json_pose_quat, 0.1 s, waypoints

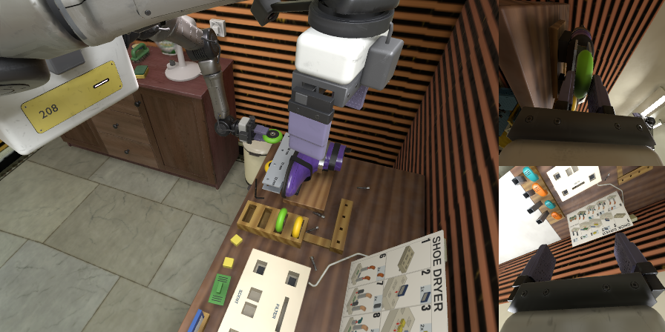R 620 36 667, 0 0 -100, 0 100 0, 94. L 198 552 86, 97 24 0, 0 0 100, 24. Base. Camera 713 -239 878, -42 55 -72, 82 58 -3
{"right": {"position": [0.620, 0.036, 0.667], "rotation": [0.000, 0.000, 1.000, 0.000], "gripper": 0.094}, "left": {"position": [0.198, 0.552, 0.086], "rotation": [0.436, 0.436, 0.556, 0.557], "gripper": 0.024}, "base": [0.000, 0.000, 0.000]}

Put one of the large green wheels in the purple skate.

{"left": {"position": [0.209, 0.554, 0.086], "rotation": [0.432, 0.437, 0.557, 0.559], "gripper": 0.014}, "base": [0.000, -0.001, 0.000]}
